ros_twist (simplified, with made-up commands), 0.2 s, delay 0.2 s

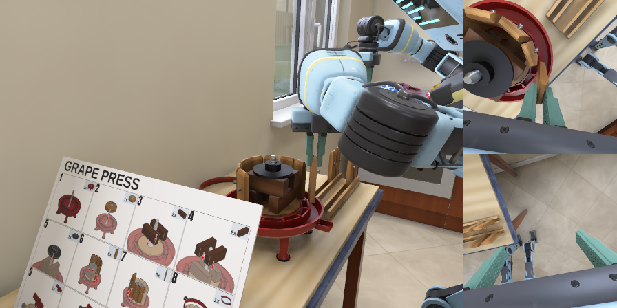R 466 -309 1114, 0 0 -100, 0 -100 0, 110. L 411 299 1007, 0 -1 -100, -88 -48 0, 11. Base. Camera 149 1008 1264, 55 -78 -31, -82 -57 -1

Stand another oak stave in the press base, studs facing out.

right_twist: {linear: {x: 0.000, y: 0.000, z: 0.000}, angular: {x: 0.00, y: 0.00, z: 0.00}}
right_gripper: {position: 0.110}
left_twist: {linear: {x: 0.005, y: 0.002, z: 0.001}, angular: {x: 0.00, y: 0.00, z: 0.00}}
left_gripper: {position: 0.000}
cmd_vel: {linear: {x: 0.000, y: 0.000}, angular: {z: 0.00}}
